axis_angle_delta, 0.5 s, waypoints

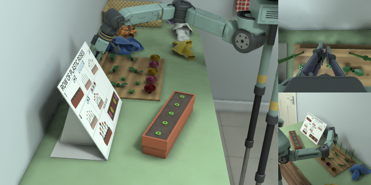R 914 14 89, 42 0 -91, -2 -100 -1, 6. Base. Camera 603 1711 806, 5 -89 -44, -100 -7 3

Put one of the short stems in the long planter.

position: 0.0 -0.3 3.1; rotation: -0.90 0.10 -0.43 0.7; gripper: 0.0
base: 0.0 0.0 0.0
